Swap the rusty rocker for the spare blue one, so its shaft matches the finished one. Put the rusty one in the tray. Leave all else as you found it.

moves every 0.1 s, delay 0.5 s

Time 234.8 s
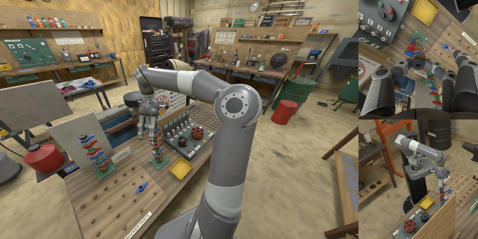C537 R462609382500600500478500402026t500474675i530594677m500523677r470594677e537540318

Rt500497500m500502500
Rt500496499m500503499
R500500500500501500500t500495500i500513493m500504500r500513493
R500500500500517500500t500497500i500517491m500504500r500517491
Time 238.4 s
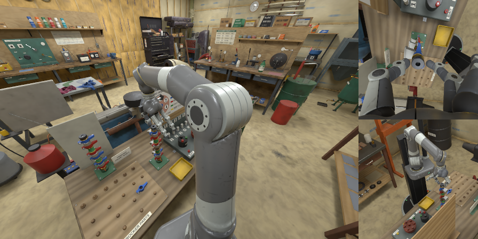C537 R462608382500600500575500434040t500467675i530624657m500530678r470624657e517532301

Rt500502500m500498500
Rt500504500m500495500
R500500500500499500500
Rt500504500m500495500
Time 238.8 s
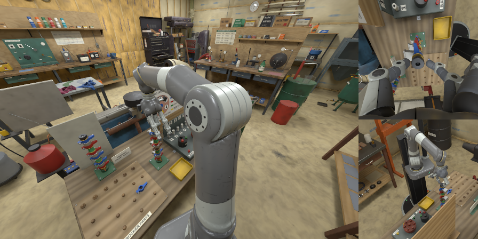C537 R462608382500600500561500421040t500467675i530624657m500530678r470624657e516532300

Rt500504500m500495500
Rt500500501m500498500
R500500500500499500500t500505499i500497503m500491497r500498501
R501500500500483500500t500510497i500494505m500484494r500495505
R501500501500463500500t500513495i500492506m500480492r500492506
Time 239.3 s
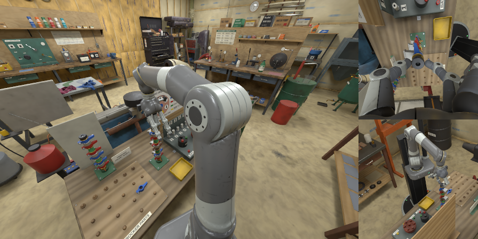C537 R462608382500600500562500422033t500470675i530624657m500527678r470624657e516532300

R500500501500453500500i500492506m500481493r500492506e505501504
R500500501500452500500t500514496i500492506m500480493r500492506
R501499501500452500500t500513496i500492505r500492505
R500499500500451500500i500492505r500492505
R501500500500451501500i500492505r500492505
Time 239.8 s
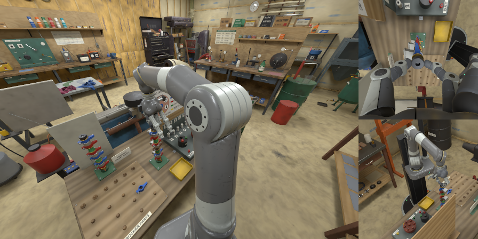C537 R462608382500600500581500442028t500472676i530619661m500524677r470620661e517532300

R501500501500452501500i500492504r500492505
R500499500500452500500i500493504r500492505e506501504
R500500500500452500500i500493504r500492504
R501500501500452500500r500492504
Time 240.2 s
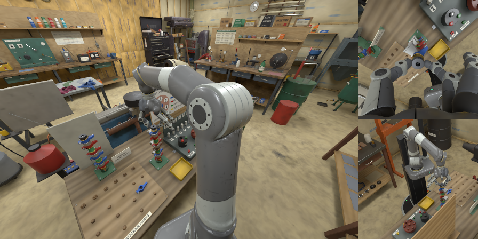C537 R462608382500600500600500504028t500472675i530611667m500524677r470611667e518532302

R501499500500451500500i500495503r500494503
R501500501500451500500i500495503r500496502
R501500501500452500500e507502505
R501499501500452500500
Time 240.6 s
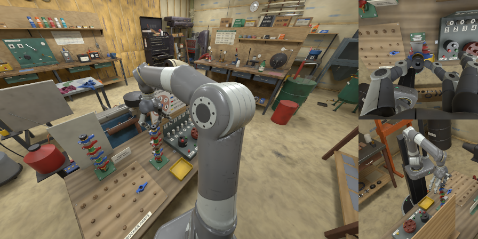C537 R462608382500600500563500577028t500472675i530601673m500523677r470601673e520532303

R501500501500451500500
R501500501500451500500
R501500501500452500500e508503507
R501500501500451500500
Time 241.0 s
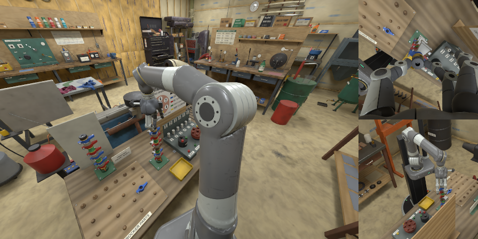C537 R462608383500600500502500600028t500472675i530596676m500523677r470595676e522533304

R501500500500449500500
R501500500500449500500
R501500501500449500500e510505510
R501500501500450500500
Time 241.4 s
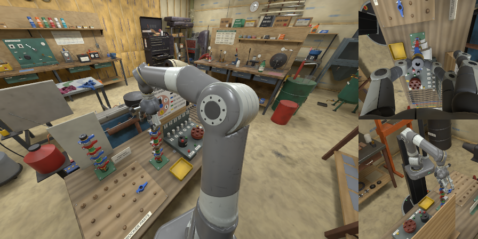C537 R462608382500600500433500574028t500472675i530595677m500523677r470595676e524533306

R501500500500450500500
R500500500500449499500e511506511
R500500501500449499500
R501500501500449500500
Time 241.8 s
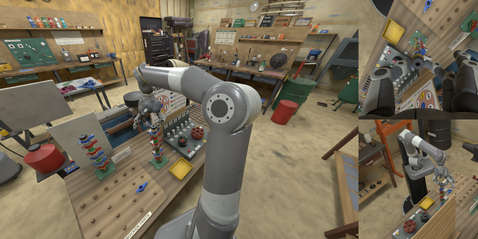C537 R462608382500600500400500506028t500472675i530595677m500523678r470595676e528534308

R501499500500450500500
R500498500500465500500
R500497501500486500500
R500493500
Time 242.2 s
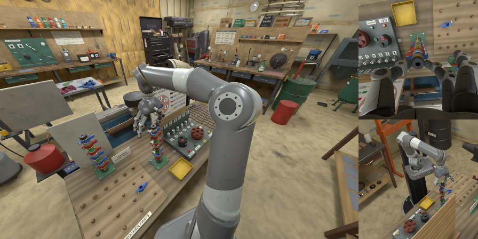C537 R462608382500600500426500433028t500473675i530595677m500524678r470595676e532537313

R500489500e500500500
R497484498500503500500
R493478494500505500500
R484481485500511500500
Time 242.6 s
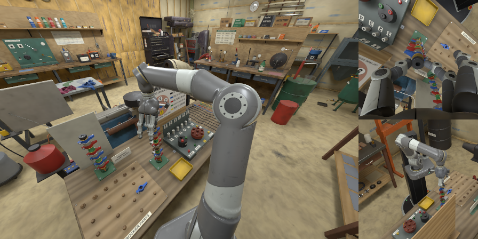C537 R462608382500600500478500402028t500473675i530595677m500524678r470595676e536539316

R474492476500519500500
R469504472500526500500
R467513470500530500500
R469522472500532500500
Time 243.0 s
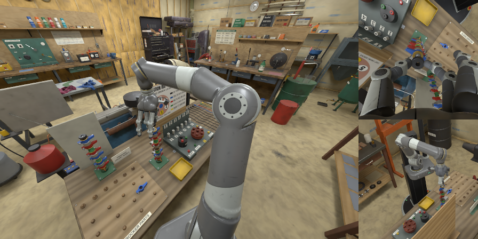C537 R461602381500600500475500403028t500473675i530595677m500524678r470595676e535539316

R473530476500533500500e489499499
R478537481500532501500
R483543485500531501500
R487546488500530501500
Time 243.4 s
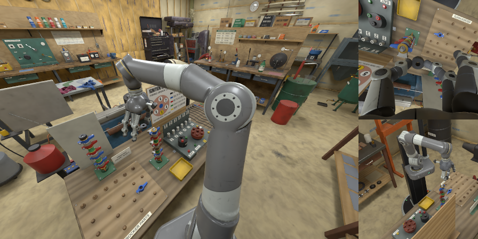C537 R450600371500600500446500416028t500473675i530595677m500524678r470595676e529536312

R490548491500528501500
R492548493500527501500
R493549493500527501500
R493550493500527501500e491509516
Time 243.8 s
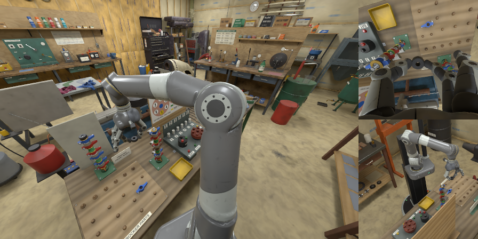C537 R438615361501600500412501452028t500473675i530595677m500524678r470595676e523535311

R493549494500527501500
R494549495500526501500
R494549494500526501500
R493548493500526501500
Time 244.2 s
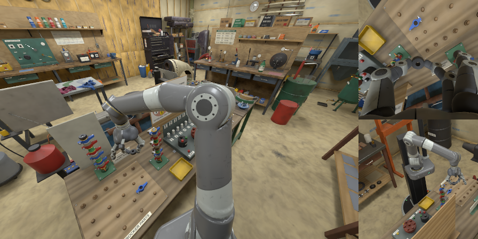C537 R434636357501600500400501495028t500473675i530595677m500524678r470595676e518537314

R494546494501525501500
R496536495501519501500
R497523496500512501500e492509510
R499513498500507500500
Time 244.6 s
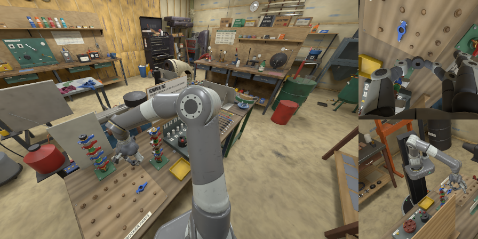C537 R431658354501600500406501535028t500473675i530595677m500524678r470595676e512542322

R500507500500504500500
R499503500
hold
hold
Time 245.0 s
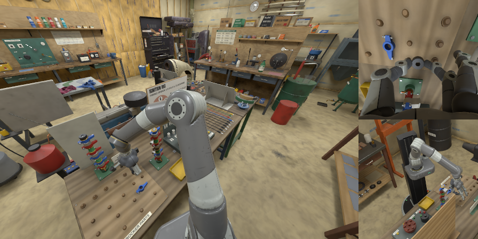C537 R428675352500600500423500564028t500473675i530595677m500524678r470595676e504547327

hold
R500500499
hold
hold
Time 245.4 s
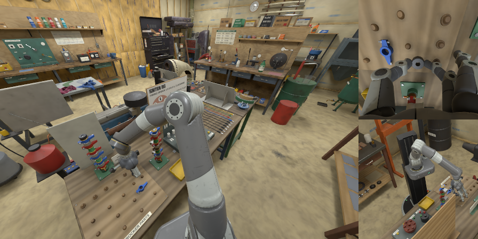C537 R428678352500600500427500568028t500473675i530595677m500524678r470595676e503549330

R501510501
R501520501
R500520500501500500500
R500513500
hold
R501501500
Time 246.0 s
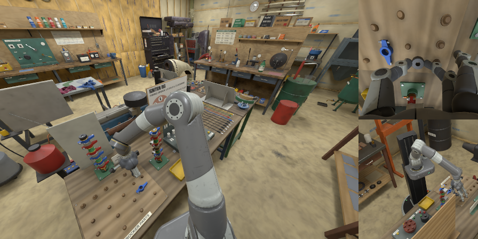C537 R428678352500600500427500568028t500473675i530595677m500524678r470595676e503549330

hold
hold
Rt500510497m500486496
Rt500503499m500495499
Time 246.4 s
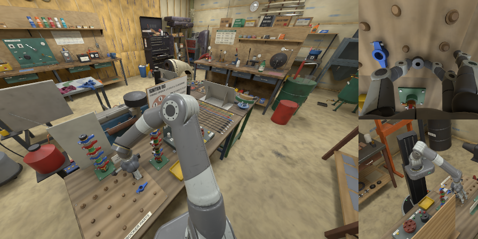C537 R428686352500600501427500568027t500473675i530595677m500524678r470595676e500552333

Rt500499500m500501500
Rt500498500m500502500
Rt500497500m500503500
R500499500t500496500m500504500
R500490500t500486500i500515492m500513500r500514492
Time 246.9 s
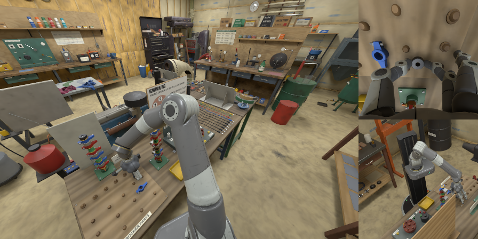C537 R428686352500600501427500568028t500473675i530595677m500524678r470595676e500552332

R500478500t500479500i500519489m500520500r500517491
R502468501t500475500i500519489m500525500r500517490
R504462505499499500500t500482500i500516489r500515490
R507457508499498500500i500512490r500514490e520485485
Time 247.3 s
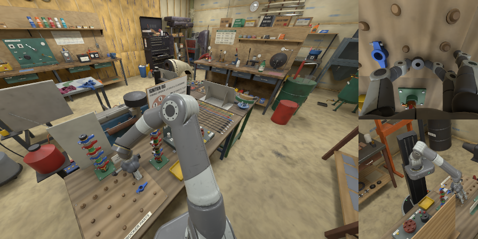C537 R428686352500600501427500568034t500470675i530595677m500527678r470595676e500552332

R510453511500498500500i500508493
R512452512500498500500i500505495r500506495
R511451513500497500500r500503497
R512451514500497500500
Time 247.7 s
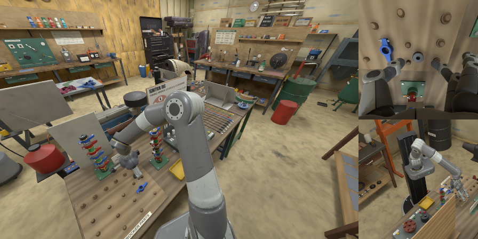C537 R429676352500600501427499568074t500450676i530614666m500548678r470611667e503548328

R512451513500497500500
R512451513499497500500e510492483
R512451514499497500500e509494486
R515453516500497499500e507494487
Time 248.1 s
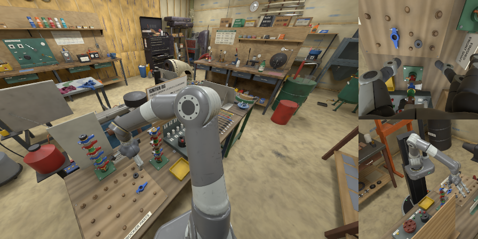C537 R433655357499600501424499565087t500444676i530623658m500554678r470623658e511540320

R518455518500497499500e506496490
R521460523500497500500
R525467529500497500500
R530479533500496500500
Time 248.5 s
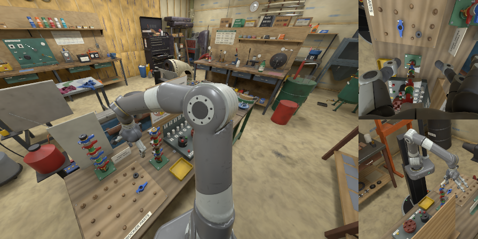C537 R438633363498600501421498562088t500443676i530624657m500554678r470625657e517535309

R531491533500497500500
R524500525500498500500
R514503516
R507503508
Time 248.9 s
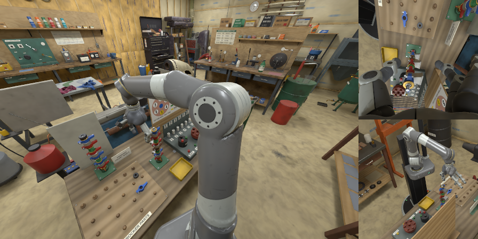C537 R447614372498600502418497557088t500443676i530624657m500554678r470625657e520533304

R504502505
hold
R501500501
R500500500500499500500
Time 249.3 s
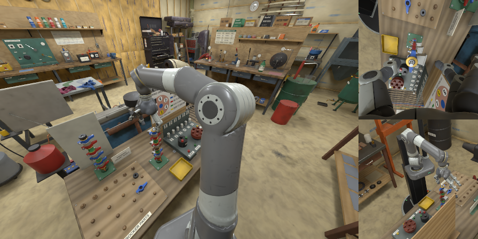C537 R458610384497600501416497554088t500443676i530624657m500554678r470625657e523534308

hold
hold
R500505500t500504500m500496500
R500511500t500505500m500495500
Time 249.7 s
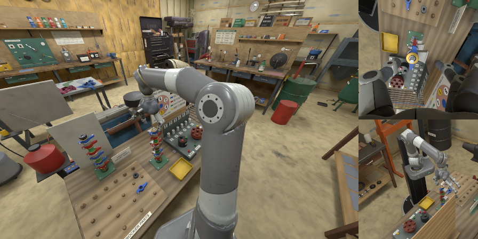C537 R459611386497600501416497554088t500443676i530624657m500554678r470625657e524534308

R500515500t500505500m500495500
R500516500t500505500m500495500
R500516500t500505500m500495500
R500514500t500505500m500495500
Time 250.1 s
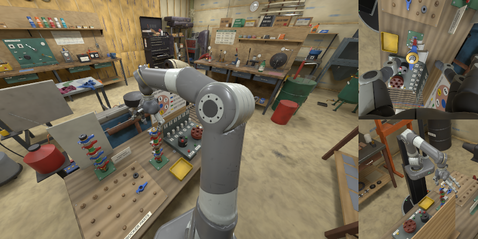C537 R459611386497600501415497553088t500443676i530624657m500554678r470625657e524534309

R500511500t500505500m500495500
R501507499t500505500m500495500e503501503
R501503500t500505500m500495500
Rt500505500m500495500
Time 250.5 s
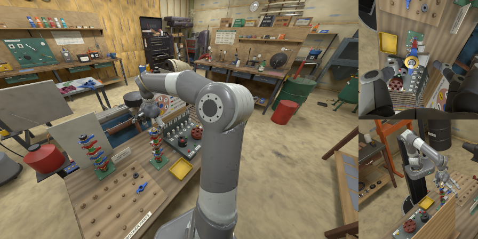C537 R459619386497600501415497553075t500449676i530624657m500548678r470625657e524535310

Rt500505500m500495500
Rt500505500m500495500
Rt500499500m500495500
Rt500504500i500499502m500493499r500498502
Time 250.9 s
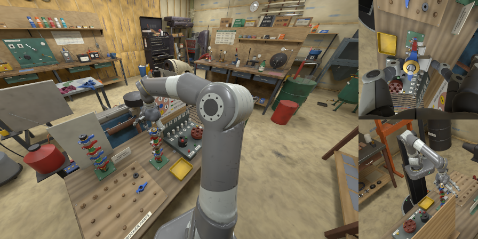C537 R460622386497600501415497553065t500454676i530624657m500542678r470625657e525536311

Rt500510498i500496504m500485496r500494505
Rt500515497i500493506m500479495r500493506
Ri500493506m500480495r500492506
Rt500515497i500492506m500479495r500492506
R500498500500499500500t500515497i500492506r500492506
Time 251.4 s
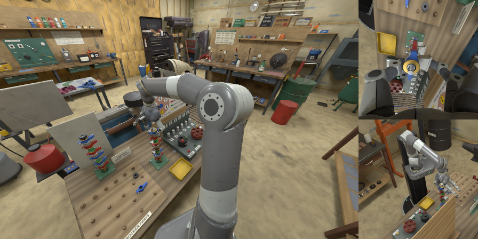C537 R460622386497600501415497553058t500457676i530624657m500539678r470625657e525536311

R500495500i500492506r500492505
R500491500i500492505r500492505
R500487499i500492505r500492505
R500479499i500492505r500492505
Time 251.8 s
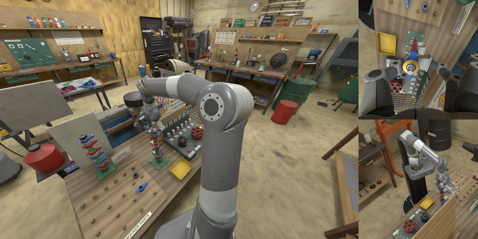C537 R460622386497600501415497553055t500458676i530618663m500537678r470617663e525536311

R500472500i500492505r500492505
R500468500r500491504
R500468500
R499472497
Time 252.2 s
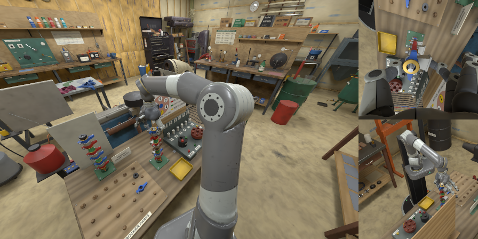C537 R460620386497600501415497552055t500459676i530608669m500537678r470608669e525535311

R497480492
R494493484
R491506477
R488516469
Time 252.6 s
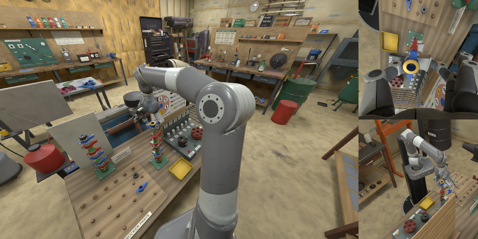C537 R460607386497600502415497552055t500459676i530600675m500537678r470598675e524534308

R486522463
R485525459
R484526458
R484527459
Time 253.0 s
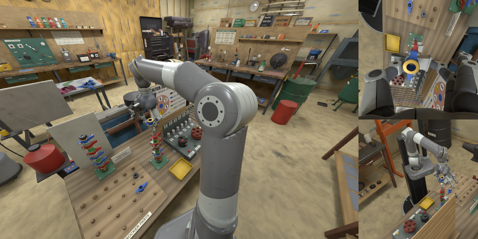C537 R457602381497600501415497552055t500459676i530599675m500537678r470595676e522533304

R485527460
R485529461500501500500
R486531462
R486533464
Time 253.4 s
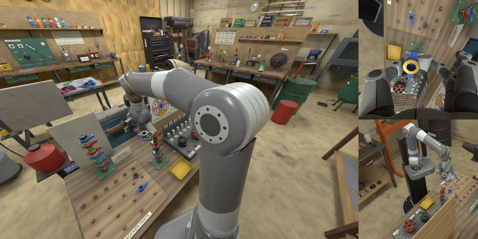C537 R451612364497600502415497552055t500459676i530599675m500537678r470595676e520530293

R487535466
R488537468
R488538470e501503522
R489540471
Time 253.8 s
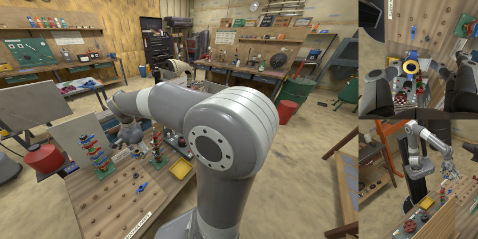C537 R444626346498600502415497553055t500459676i530599675m500537678r470595676e516528282

R490541474
R489542474
R490543475
R492540477
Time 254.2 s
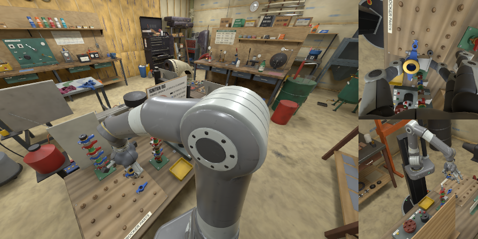C537 R438645330498600502415497553055t500459676i530599675m500537678r470595676e515529286

R492535480
R494524486
R497514491
R500507496
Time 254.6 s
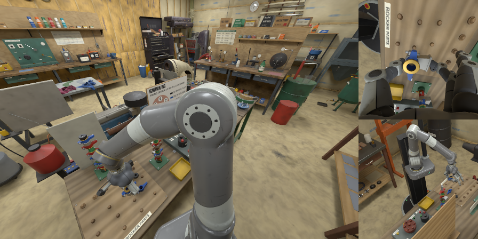C537 R434661319498600502415498553055t500459676i530599675m500537678r470595676e512531298

R500503498
R499501499
hold
hold
